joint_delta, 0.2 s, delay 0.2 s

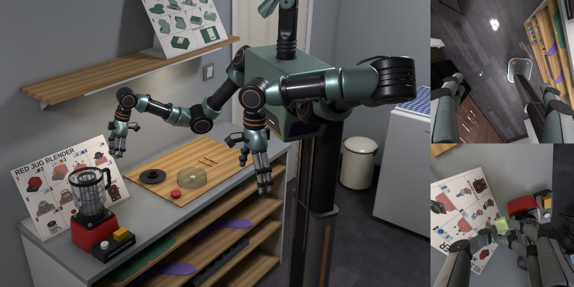R joints 28 19 92 20 -101 -101, 606 -346 292, 33 1 -95, -20 98 -5, 4, tips 0 -15 146, 12 17 145, -12 -6 136. L joints 13 121 139 -59 76 -48, 314 326 506, 0 0 -100, 0 -100 0, 126, tips 0 75 145, 12 -74 147, -12 -74 147. Torso joints 942. Base. Camera 772 1291 1158, -30 -83 -46, -94 35 -2

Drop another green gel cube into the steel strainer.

R608428393432534471496t500504498i500495498m500500500 L501498500500501501500 B500500500
